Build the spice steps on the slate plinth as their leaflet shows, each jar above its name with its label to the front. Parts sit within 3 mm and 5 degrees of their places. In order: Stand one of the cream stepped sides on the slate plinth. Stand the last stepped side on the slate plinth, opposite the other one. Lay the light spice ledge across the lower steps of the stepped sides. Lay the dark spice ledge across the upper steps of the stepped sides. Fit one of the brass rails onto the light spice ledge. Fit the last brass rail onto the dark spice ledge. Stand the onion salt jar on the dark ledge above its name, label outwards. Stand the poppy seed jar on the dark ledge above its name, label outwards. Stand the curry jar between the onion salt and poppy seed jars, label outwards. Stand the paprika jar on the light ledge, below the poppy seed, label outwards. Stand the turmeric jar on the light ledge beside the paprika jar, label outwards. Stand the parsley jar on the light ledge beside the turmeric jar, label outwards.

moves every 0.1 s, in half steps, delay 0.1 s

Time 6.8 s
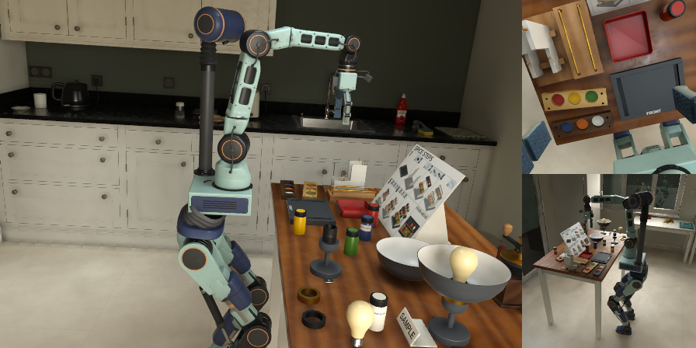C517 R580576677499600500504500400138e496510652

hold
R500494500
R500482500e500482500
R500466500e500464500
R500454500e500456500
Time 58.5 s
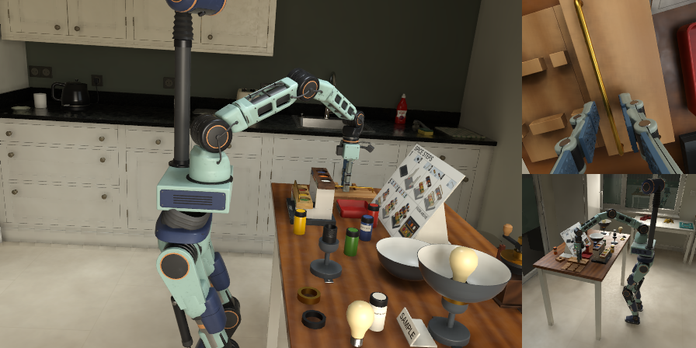C517 R596646699500600501502501400022e538541643

hold
hold
hold
hold
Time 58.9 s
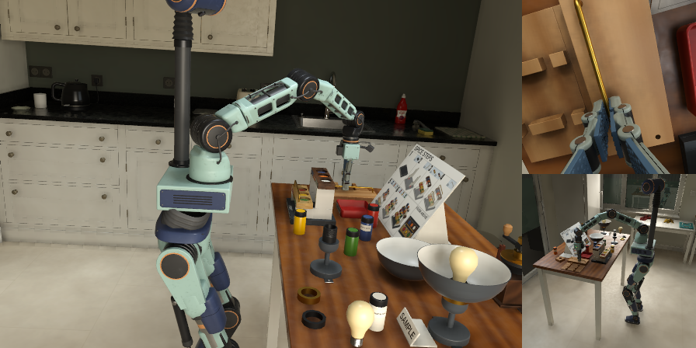C517 R596646699500600500502500400004e538541643

R500496500
R500484500
R500470500
R500458500
R498446496500496500500
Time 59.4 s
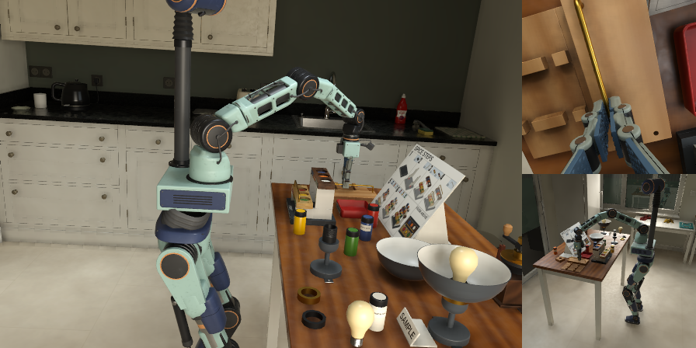C517 R596643699500600500502500400004e537539642

R490432486500488500500
R482420472500480500500
R473408457499468502500e477432450
R468400446499460502500e470426439
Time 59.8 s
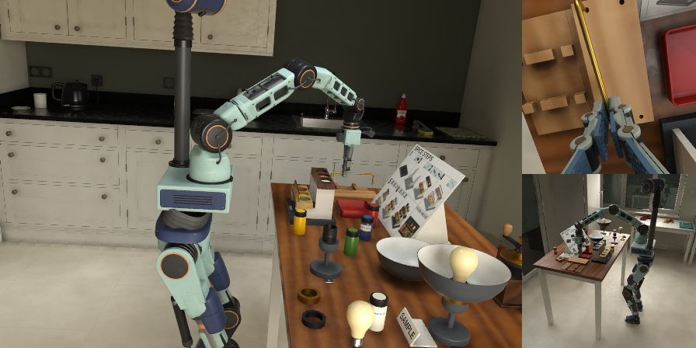C517 R594629696501600500510500401004e533530638

R464400442499454502500
R458410436497450501500
R453436428497444501500
R450466421499438502500
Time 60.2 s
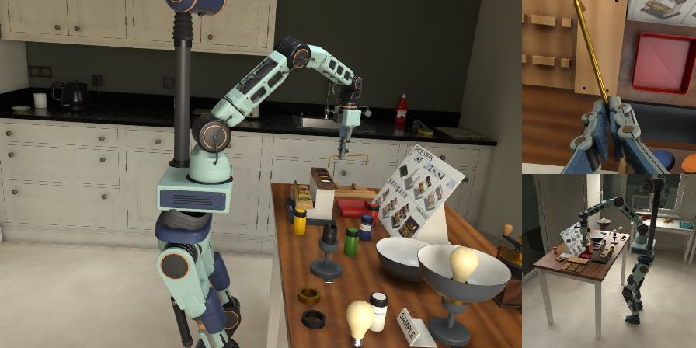C517 R586608683501600500542500409004e525513625

R449488416499434502500
R449498416499434502500
R446500416499436502500
R448500418497436501500
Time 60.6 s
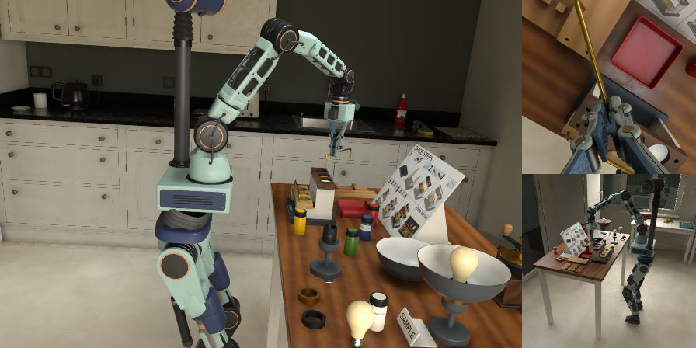C517 R575604666501600501579500439004e513502611

R450500421497438501500
R456500427497444501500
R464500442499454502500
R472504454499462502500
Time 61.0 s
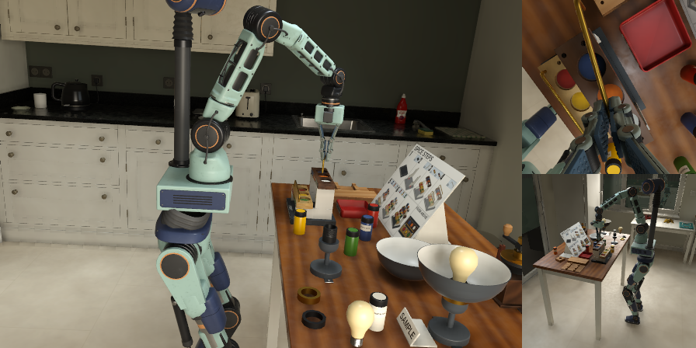C517 R564604649501600500598499480004e500495602

R481510469499474502500
R488514481499486502500
R494510491499494502500
hold
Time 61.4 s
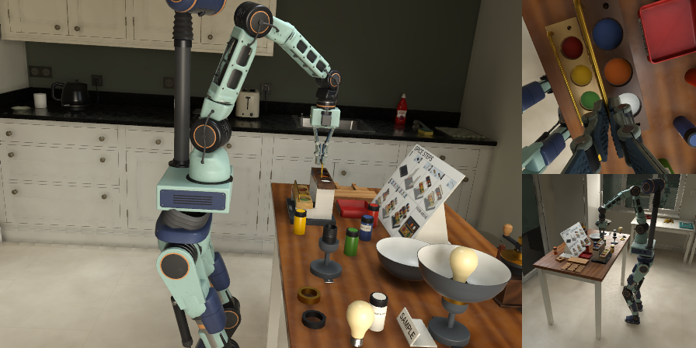C517 R559606642500600500600500500004e495493600

hold
hold
R497506501500500496500
R495510504500500493500
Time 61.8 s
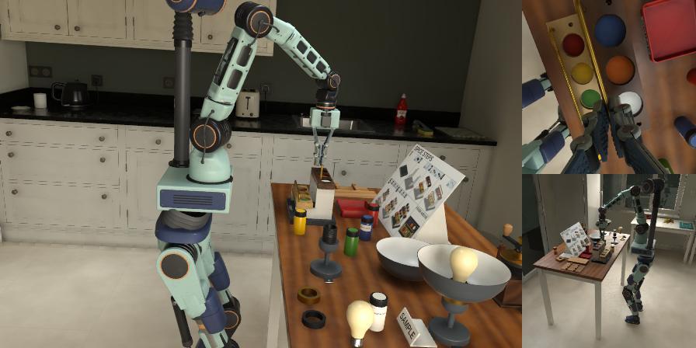C517 R559606642500600500600500501004e495493600

R495512504500500493500
R496512502
R497516501501500498500
R502520501
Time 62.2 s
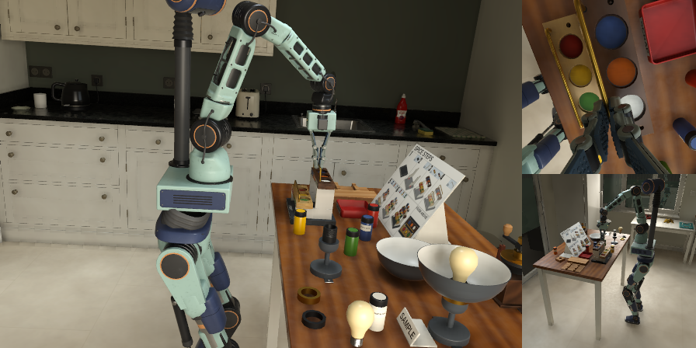C517 R558609642504600500600496501004e493492601

R502520501
R500520500
R498516499
R498512499
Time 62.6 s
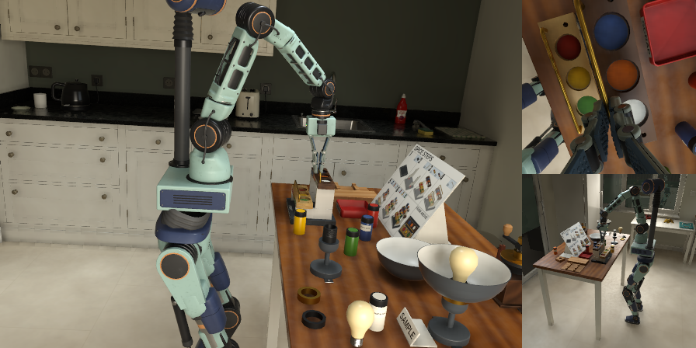C517 R558613642504600500600496501004e496493601

hold
R499502502
hold
hold
R498502499500500500516
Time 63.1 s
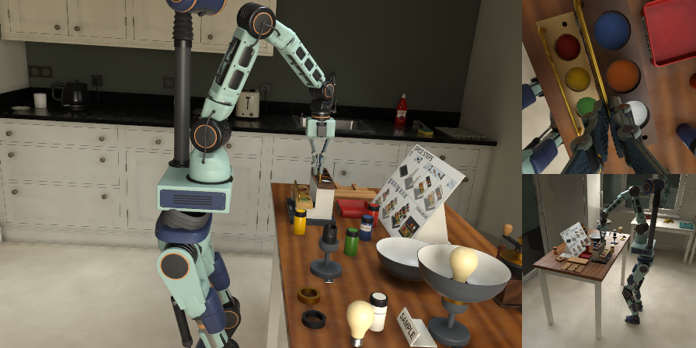C517 R558615642504600500600496501004e497493601

hold
hold
hold
R502496501
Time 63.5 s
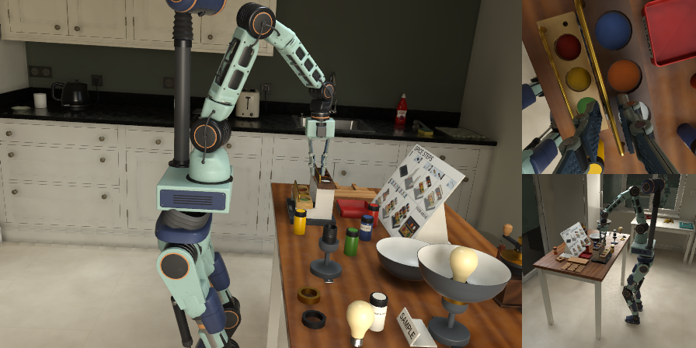C517 R558615642504600500600496501022e497493601

R500484500
R500470500500500500540
R502458494500500500540
R502456482500502500540
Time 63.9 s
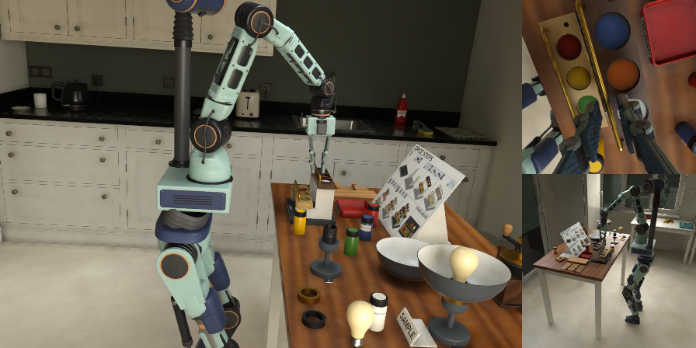C517 R558611642504600500600496501023e494493601

R505468451502504501500
R509482418502504501500
R512498392503506502500
R512506380503508502500
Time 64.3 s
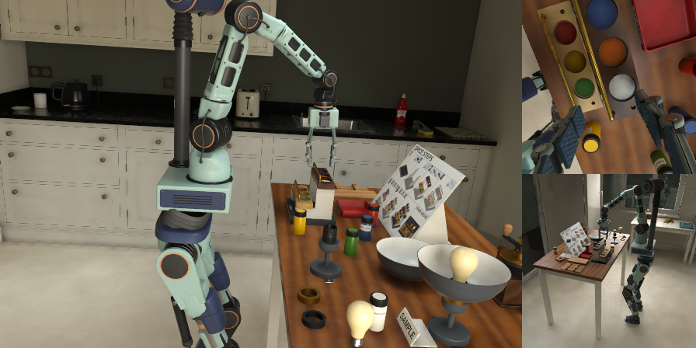C517 R559604632504600501600496499063e486490600

R512510375502508501500
R513512374502506501500
R513512374502506501500
R513512374503508499500
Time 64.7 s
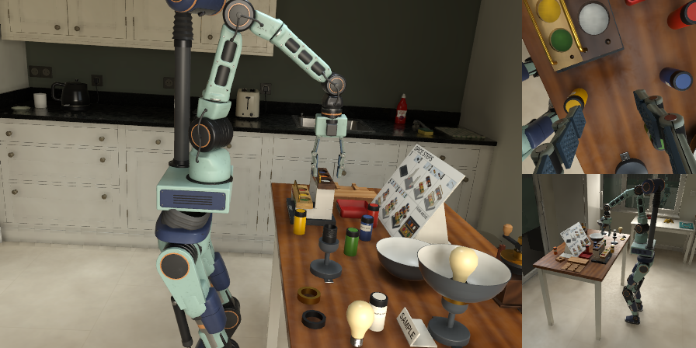C517 R561606606503600504600497494063e484490596

R511512377503508499500e517508454
R511512377502508501500
R513512374502508501500
R514512376503506499500
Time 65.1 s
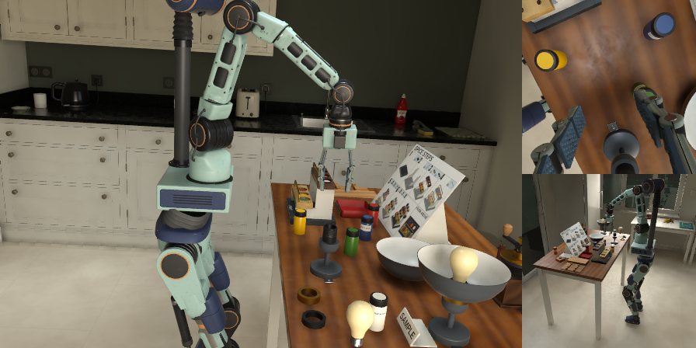C517 R563609578503600507599498488063e488492587

R513512378503506499500
R512512375500508500500
R512512375500508500500
R513510378503508499500
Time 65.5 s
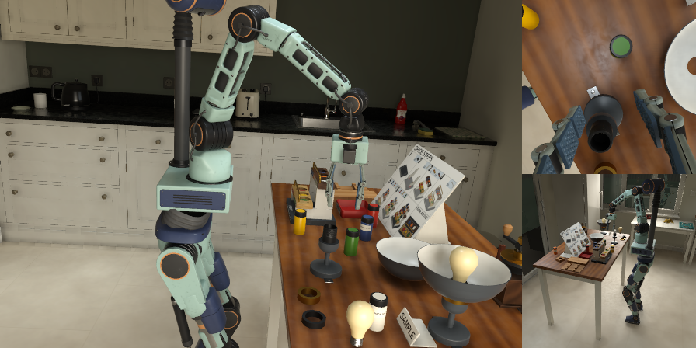C517 R566611551503599510599499483063e494497573

R512512375503508499500
R512516375503508499500
R513524378503508499500
R513530378501508498500
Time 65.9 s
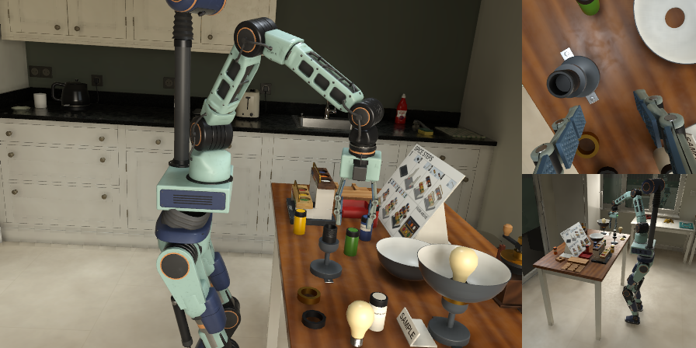C517 R568614524504599512597499477063e499506558

R513536378501508498500
R513538383501508498500
R513538383503508499500
R512538384503506499500
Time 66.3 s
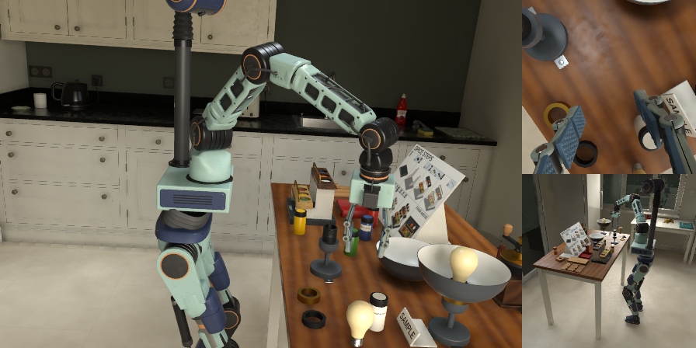C517 R570621498504599515596500472063e505522542

R510536398501506498500
R509534418499506497500
R507528443
R505520465498502499500
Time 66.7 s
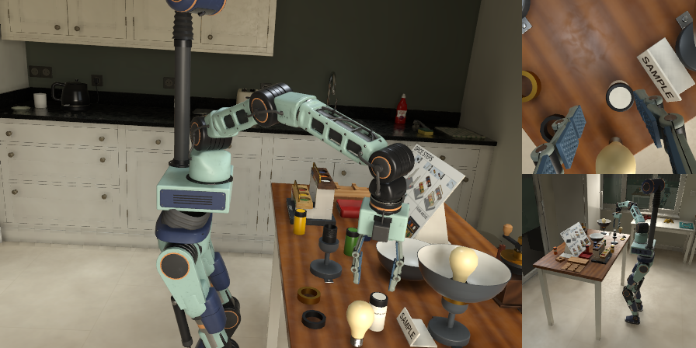C517 R572629476505598517595500468063e512546530

R503510483
hold
hold
hold
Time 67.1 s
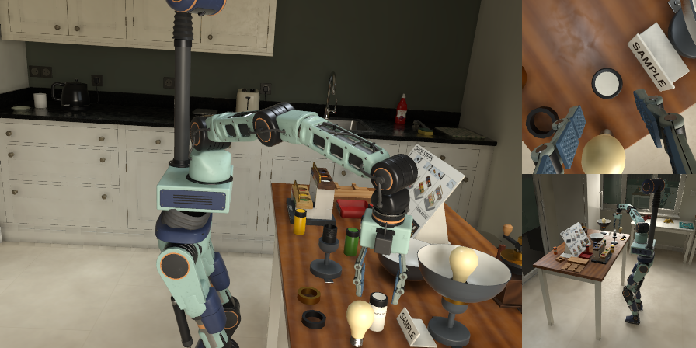C517 R573632472506598517594500467063e514555528

hold
hold
R505502508496498502500
R509504515490496505500
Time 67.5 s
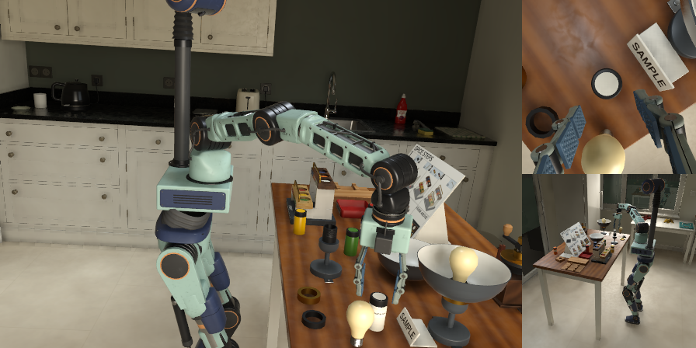C517 R573632472506599516594500467063e514554529

R515506528481492507500
R515510533477488507500
R512524526483490504500
R506536513490496501500
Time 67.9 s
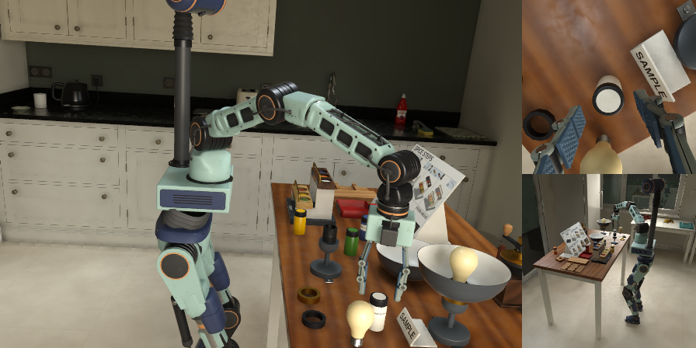C517 R576634478500600503596500473063e515542534

R502536504
R502522501499500502466
R500512500
hold
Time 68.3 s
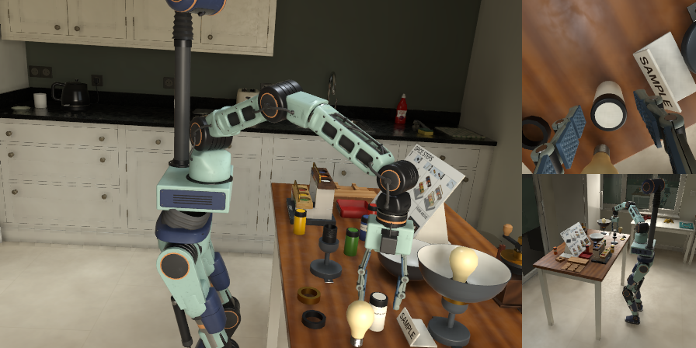C517 R576641479499600500597501474061e516542536

hold
hold
hold
R500496500
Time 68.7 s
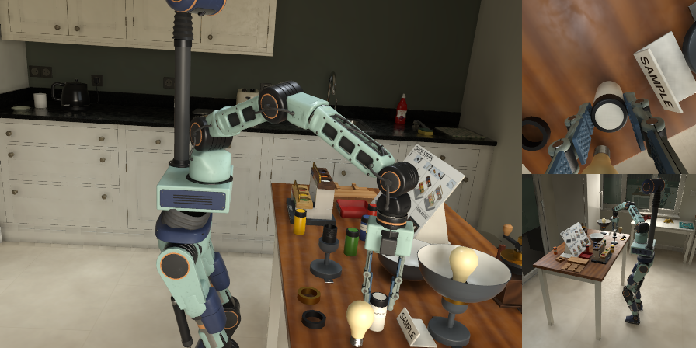C517 R576641479499600500597501474038e517542536

R500482500
R501466503
R499444516500504500500
R497426531500510500500
